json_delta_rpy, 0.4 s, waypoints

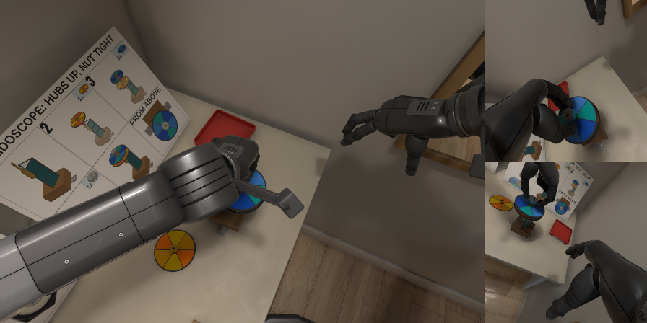R 414 -267 246, 0 0 -100, 83 56 0, 96, tips 15 -12 123, 23 106 124, 6 106 125, -10 41 66, -22 39 60. L 472 -33 207, 1 1 -100, -76 65 0, 26, tips 14 -27 124, 24 -68 126, 6 -67 125, -10 -41 60, -22 -41 54. Base. Camera 256 49 691, 46 -18 -87, -37 -93 -1

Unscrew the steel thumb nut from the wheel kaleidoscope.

{"right": {"position": {"x": -0.1, "y": -0.6, "z": -1.1}, "rotation": {"roll": 0.0, "pitch": 0.1, "yaw": 0.0}, "thumb": {"thumb_x": -0.2, "thumb_y": 0.3, "thumb_z": 0.1}, "middle": {"middle_x": -0.5, "middle_y": 0.0, "middle_z": 0.0}, "ring": {"ring_x": 0.2, "ring_y": -0.4, "ring_z": 0.3}, "little": {"little_x": 0.2, "little_y": 0.0, "little_z": -0.2}}, "left": {"position": {"x": 1.3, "y": 1.0, "z": -1.6}, "rotation": {"roll": -0.5, "pitch": 0.4, "yaw": -37.6}, "grip": 0.28, "thumb": {"thumb_x": 0.1, "thumb_y": 0.4, "thumb_z": 0.0}, "index": {"index_x": -0.8, "index_y": 0.0, "index_z": 0.0}, "middle": {"middle_x": 0.8, "middle_y": 0.0, "middle_z": 0.0}, "ring": {"ring_x": 0.0, "ring_y": -0.2, "ring_z": 5.1}, "little": {"little_x": 1.2, "little_y": 1.5, "little_z": 5.3}}, "base": {"forward": 0.0, "left": -0.1, "turn_left": 0.0}}
